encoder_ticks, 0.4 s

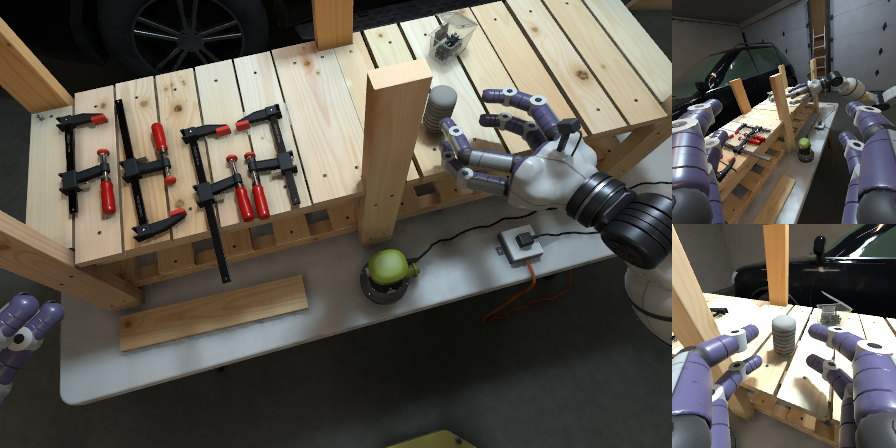R joints 40 14 -37 111 -161 58 -70, 871 21 404, 81 53 -26, 55 -84 0, 81, tips 29 -54 234, 29 53 234, -29 53 234, -29 -53 234. L joints -3 36 67 133 -61 86 -122, 414 543 593, 69 -72 -7, -72 -67 -21, 202, tips 29 117 235, 29 -117 234, -29 -117 234, -29 117 234. Torso joints 590. Camera 392 288 1047, 41 0 -91, -5 -100 -3
2503,2208,1622,3309,213,2712,1251,81,29,-54,234,29,53,234,-29,53,234,-29,-53,234,2014,2461,2810,3561,1353,3029,662,202,29,117,235,29,-117,234,-29,-117,234,-29,117,234,590

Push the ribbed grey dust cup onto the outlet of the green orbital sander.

2513,2184,1616,3251,207,2678,1237,80,29,-53,235,29,53,235,-29,53,235,-29,-53,235,2014,2461,2810,3561,1354,3028,662,202,29,117,235,29,-117,234,-29,-117,234,-29,117,234,590
